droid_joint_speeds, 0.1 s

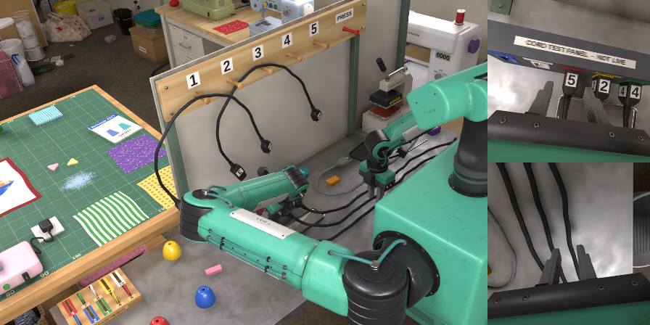R joints 94 60 -124 115 -103 62 -26, 480 -330 47, 0 -1 -100, -99 12 0, 25. L joints 88 13 -112 94 -127 66 -86, 638 -16 90, 50 -1 -87, -3 -100 0, 48. Torso joints 675. Base. Camera -234 718 1127, 65 -48 -59, -65 -75 -10

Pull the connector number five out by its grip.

[-0.17, -0.07, -0.02, -0.09, -0.13, -0.10, 0.11, 0.77, -0.14, -0.03, -0.05, -0.18, -0.14, -0.18, -0.03, 0.56, 0.001, 0.000, 0.000, 0.00]
